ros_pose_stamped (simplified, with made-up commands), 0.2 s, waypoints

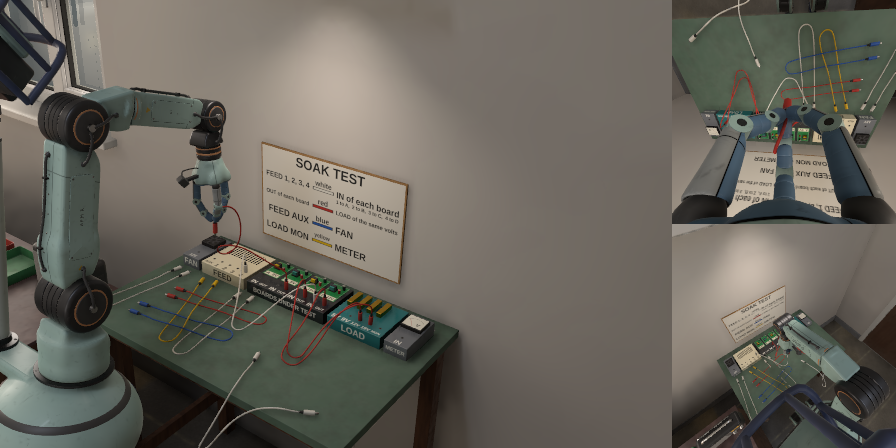R 361 -33 359, -3 -10 -99, 52 85 -10, 1, tips 0 -6 146, 9 6 147, -7 5 146. Base. Camera -759 -1156 1131, 74 50 -45, 58 -82 3
pose: {position: {x: 0.3615, y: -0.0328, z: 0.3591}, orientation: {x: -0.270, y: -0.961, z: 0.052, w: 0.001}}
gripper: {position: 0.0005}
thumb: {thumb_x: 0.0000, thumb_y: -0.0055, thumb_z: 0.1459}
index: {index_x: 0.0090, index_y: 0.0059, index_z: 0.1468}
middle: {middle_x: -0.0067, middle_y: 0.0052, middle_z: 0.1459}
base: {forward: 0.0000, left: 0.0000, turn_left: 0.000}

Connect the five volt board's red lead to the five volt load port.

pose: {position: {x: 0.3689, y: -0.0783, z: 0.3601}, orientation: {x: -0.410, y: -0.911, z: 0.051, w: -0.010}}
gripper: {position: 0.0000}
thumb: {thumb_x: 0.0000, thumb_y: 0.0014, thumb_z: 0.1420}
index: {index_x: -0.0070, index_y: 0.0004, index_z: 0.1381}
middle: {middle_x: -0.0018, middle_y: 0.0027, middle_z: 0.1431}
base: {forward: -0.0001, left: 0.0000, turn_left: 0.000}
